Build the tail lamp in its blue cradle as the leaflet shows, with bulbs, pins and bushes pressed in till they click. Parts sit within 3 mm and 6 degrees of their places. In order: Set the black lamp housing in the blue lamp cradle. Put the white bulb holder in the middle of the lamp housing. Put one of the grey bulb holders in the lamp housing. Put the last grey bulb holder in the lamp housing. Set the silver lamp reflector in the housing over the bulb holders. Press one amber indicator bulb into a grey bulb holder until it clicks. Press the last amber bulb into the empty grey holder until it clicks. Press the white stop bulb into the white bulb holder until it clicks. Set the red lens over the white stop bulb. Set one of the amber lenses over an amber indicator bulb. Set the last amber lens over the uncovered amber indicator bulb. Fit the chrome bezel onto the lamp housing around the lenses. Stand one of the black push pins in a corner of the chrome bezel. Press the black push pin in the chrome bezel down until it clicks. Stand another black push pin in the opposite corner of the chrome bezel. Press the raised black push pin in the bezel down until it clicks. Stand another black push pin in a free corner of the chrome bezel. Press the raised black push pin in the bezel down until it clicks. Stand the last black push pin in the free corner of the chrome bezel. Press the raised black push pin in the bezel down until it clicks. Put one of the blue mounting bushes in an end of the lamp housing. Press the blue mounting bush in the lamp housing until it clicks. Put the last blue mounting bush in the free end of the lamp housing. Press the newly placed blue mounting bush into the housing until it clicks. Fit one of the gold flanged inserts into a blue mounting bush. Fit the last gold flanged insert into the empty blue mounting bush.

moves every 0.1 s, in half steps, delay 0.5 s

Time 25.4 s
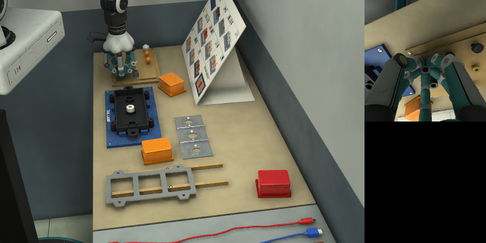C534 R442716643500600500591500541014t500484646i515495646m510513646r492512645l486495645e417563601

R521484413
R521492403
R521498403
R519506409
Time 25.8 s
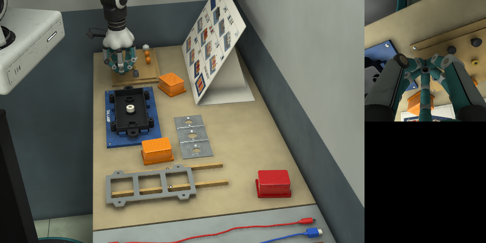C534 R443710640500600500591500541014t500485646i515495646m509513646r492512645l486495646e416559598

R516514423
R511524449
R503528474
R501518490
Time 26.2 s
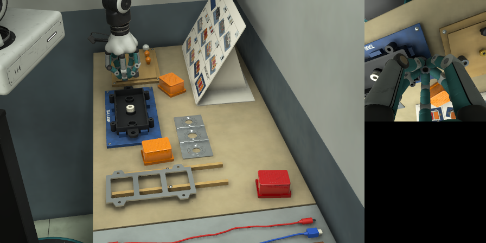C534 R448707618500600500591500541014t500485646i515495646m509513646r492512645l486495646e422551587

R498504496
hold
hold
hold
